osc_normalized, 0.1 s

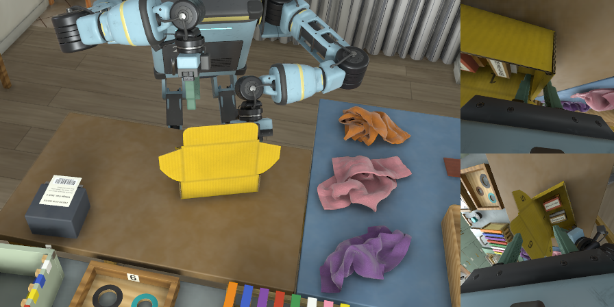R 545 -55 284, 32 2 -95, -93 21 -31, 63. L 550 106 52, 58 2 -82, -4 100 -1, 26. Camera 1501 -100 1033, -71 10 -70, 12 99 2

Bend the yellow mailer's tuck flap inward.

[0.040, 0.005, -0.002, -0.005, -0.010, 0.046, -0.35, 0.004, -0.001, -0.015, 0.000, 0.000, 0.000, 0.64]
